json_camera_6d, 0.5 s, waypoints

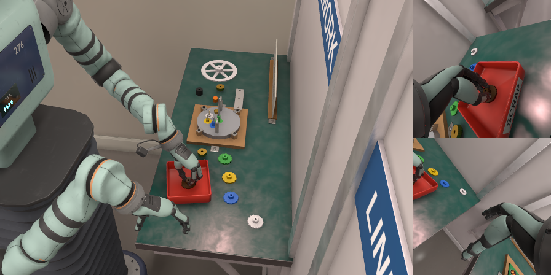R -96 189 900, 0 72 70, 100 -2 3, 81, tips 13 -10 103, 18 89 104, 3 90 105. L -51 116 1176, 0 71 70, -89 -32 32, 6, tips 13 -30 104, 20 -48 105, 5 -48 105. Base. Camera 928, 1 -72 -70
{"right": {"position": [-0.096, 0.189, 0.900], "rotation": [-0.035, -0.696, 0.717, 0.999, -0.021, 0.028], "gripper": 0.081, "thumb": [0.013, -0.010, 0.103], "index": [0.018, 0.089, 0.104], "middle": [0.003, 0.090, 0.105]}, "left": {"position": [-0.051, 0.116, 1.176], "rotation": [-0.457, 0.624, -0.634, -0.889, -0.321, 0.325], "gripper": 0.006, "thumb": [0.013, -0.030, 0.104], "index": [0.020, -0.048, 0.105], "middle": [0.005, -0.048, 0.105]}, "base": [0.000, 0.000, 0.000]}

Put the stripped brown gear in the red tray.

{"right": {"position": [-0.095, 0.190, 0.901], "rotation": [-0.035, -0.696, 0.717, 0.999, -0.022, 0.028], "gripper": 0.081, "thumb": [0.013, -0.010, 0.103], "index": [0.018, 0.089, 0.104], "middle": [0.003, 0.090, 0.105]}, "left": {"position": [-0.051, 0.115, 1.175], "rotation": [-0.457, 0.624, -0.634, -0.889, -0.321, 0.325], "gripper": 0.012, "thumb": [0.013, -0.026, 0.105], "index": [0.020, -0.052, 0.106], "middle": [0.005, -0.052, 0.105]}, "base": [0.000, -0.001, 0.000]}
